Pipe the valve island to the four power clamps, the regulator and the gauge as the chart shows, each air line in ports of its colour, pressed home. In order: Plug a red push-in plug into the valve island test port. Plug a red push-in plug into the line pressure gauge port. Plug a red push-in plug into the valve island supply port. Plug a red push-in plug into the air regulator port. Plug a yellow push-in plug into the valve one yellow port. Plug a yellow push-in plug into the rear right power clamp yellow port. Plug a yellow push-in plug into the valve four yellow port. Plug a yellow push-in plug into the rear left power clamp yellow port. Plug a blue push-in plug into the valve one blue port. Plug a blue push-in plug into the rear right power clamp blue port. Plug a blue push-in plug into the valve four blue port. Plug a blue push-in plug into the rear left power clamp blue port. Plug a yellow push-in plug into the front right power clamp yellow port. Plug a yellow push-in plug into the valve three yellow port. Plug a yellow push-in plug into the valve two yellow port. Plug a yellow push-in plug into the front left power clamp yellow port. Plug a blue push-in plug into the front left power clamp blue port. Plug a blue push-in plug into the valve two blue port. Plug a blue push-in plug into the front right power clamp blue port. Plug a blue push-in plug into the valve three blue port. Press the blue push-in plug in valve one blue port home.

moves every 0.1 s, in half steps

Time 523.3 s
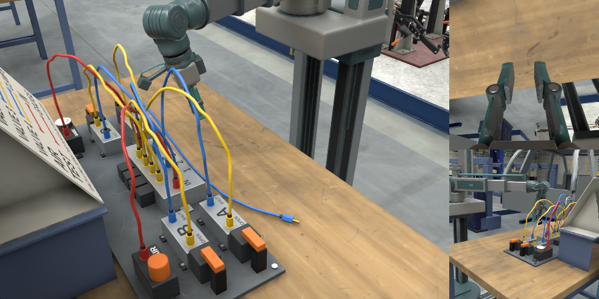C534 R481625480523597510464500593024e481570495

R599504359502564484500
R597512360500564486500
R597520360497564485500
R597530363497564485500
R597540363496566483500
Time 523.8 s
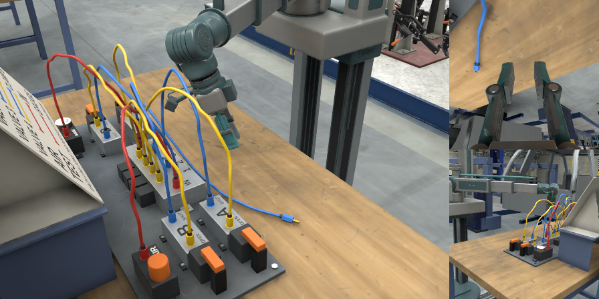C534 R503628449535594496512500599025e493574475

R595550367495566484500
R591554372494560487500
R583552382495552489500
R566540407495538492500
R539526443
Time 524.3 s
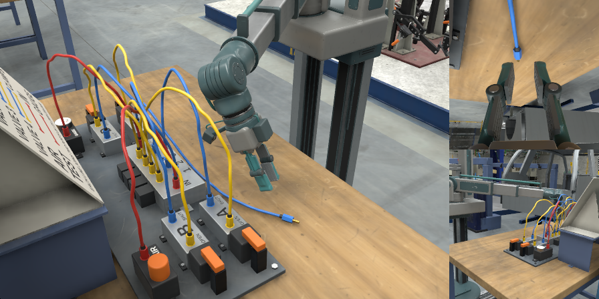C534 R520638425538590481547499588025e506584461

hold
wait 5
R499502498
hold
hold
hold
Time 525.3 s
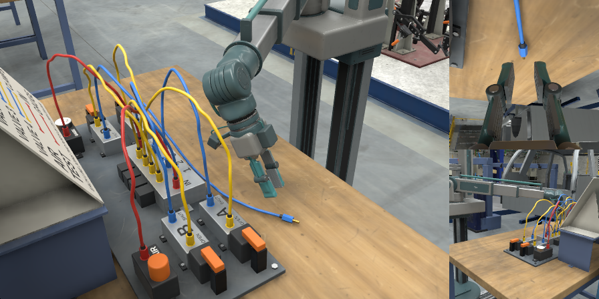C534 R521639423538590478549500587025e507586459

R505510497495500489497
R512522492487500477500
R517534489480500465500
R519540485475498459500
R523544485474498453500
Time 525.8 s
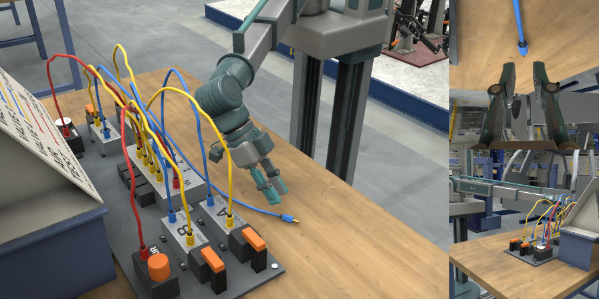C534 R524643422552581471548500587022e503594462

R524548482473498451500
R517548486478500459500
R509544492483500470500
R503532498
R500520500496500493478
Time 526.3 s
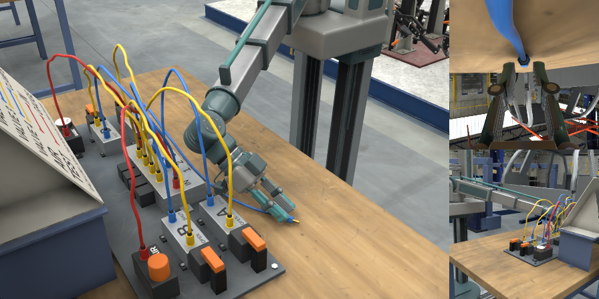C534 R527652420570560462548500588022e496613464

R500510500
hold
hold
hold
hold
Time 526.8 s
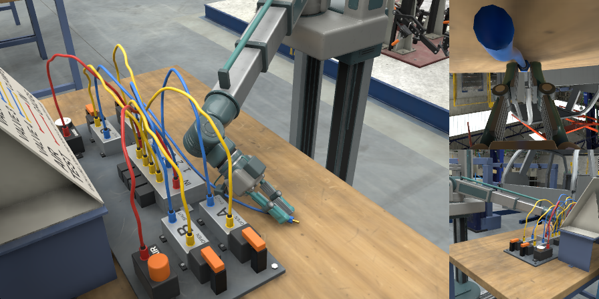C534 R527653420571559461548500588014e496614464

hold
hold
R492474505503500505500
R482446512508500512500
R465414523513498523500
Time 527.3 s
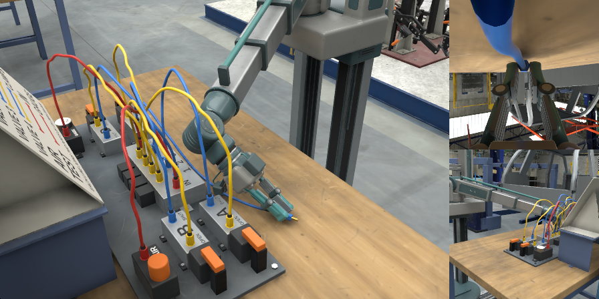C534 R526650420570561462548500588013e496610464

R451398534517494534500
R437404550521486543500
R429416563524478549500
R424436574524470551500
R423450579522466552500
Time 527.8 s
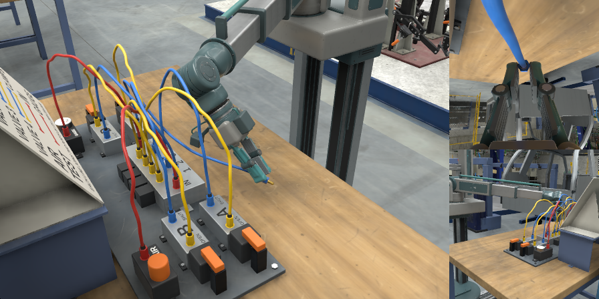C534 R514632430552583478538500592013e494584465

R425460582518464553500
R426466584515462552500
R426468584513462553500
R427470586512462554500
R426472584507464555500
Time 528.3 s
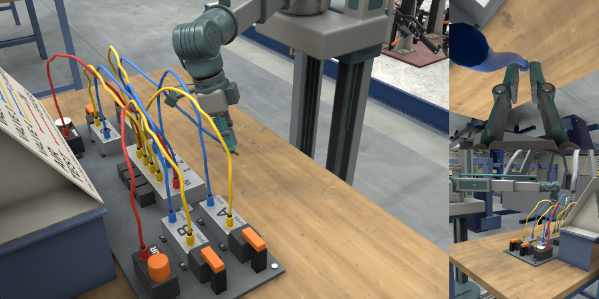C534 R498625447521598497514500599013e496570472

R425476580505464556500
R423486569502466558500
R419496555500468559500
R419510536497472562500
R415522520495476563500
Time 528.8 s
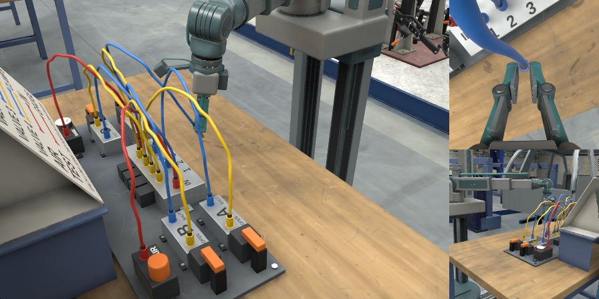C534 R482622460482598498491500600013e503568484

R413536502492480565500
R414544492491482563500
R425550487492486553500
R441550486492490539500
R465538490494494523500
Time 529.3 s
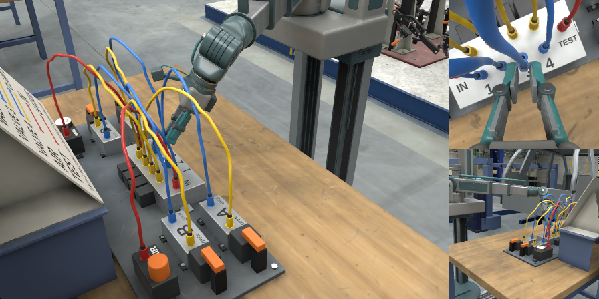C534 R466630460446584490480499598013e506582488

R482524495
hold
hold
hold
hold
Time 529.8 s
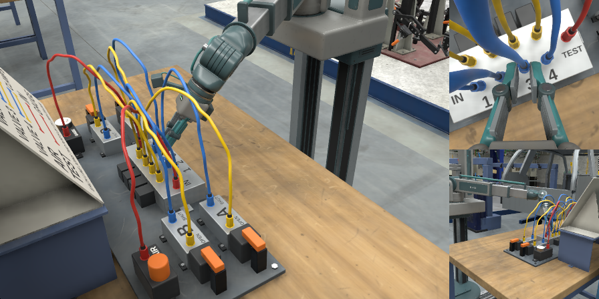C534 R464633459442581488479500598013e506586489

R500508500
R499514498
R499518498
R499520498
R500522500
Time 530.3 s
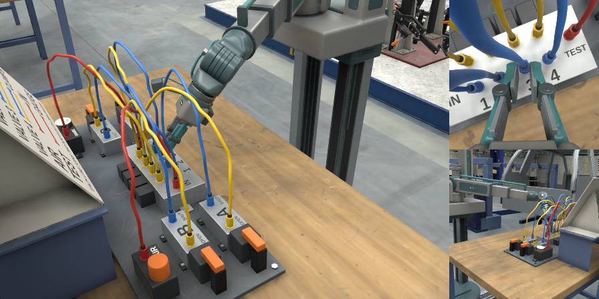C534 R464636459442581488479500598013e506588489

R500524500
R500528500
R500530500501500497500
R500526500
R500522500
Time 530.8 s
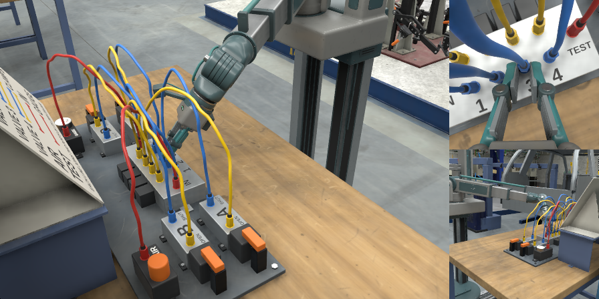C534 R464639459441580487479500598013e506591489

R500508500
R500500500
R500498500
hold
hold
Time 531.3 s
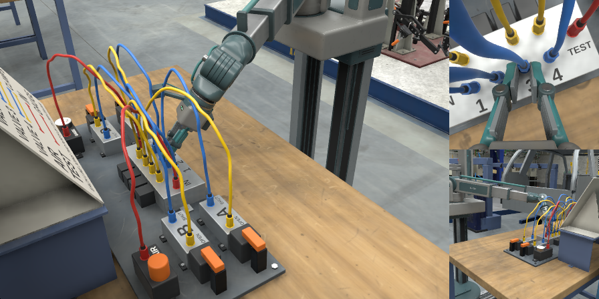C534 R464639459443581488479500598013e506591489

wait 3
R502496499
hold
hold
R500498500500498500510
R500498500500498500506
hold
hold
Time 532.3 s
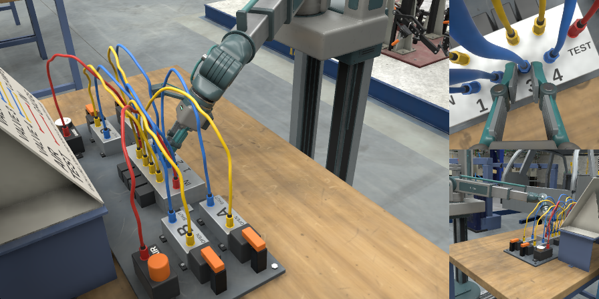C534 R464639459443581488478500598017e506590489

hold
hold
R512494504
R532482508501500494500
R553472511505500485500
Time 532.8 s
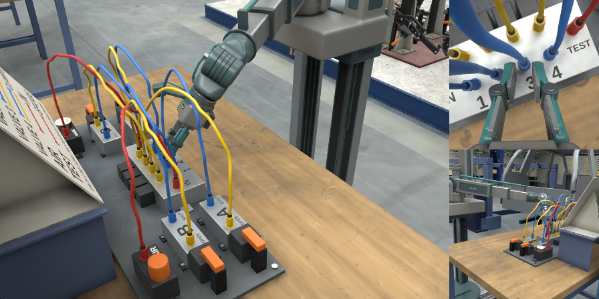C534 R465638459443582487478500598020e507589489

R566464514506500470500
R568464513509502456505
R564468513512500445500
R558472512513500436500
R554474510515500431500
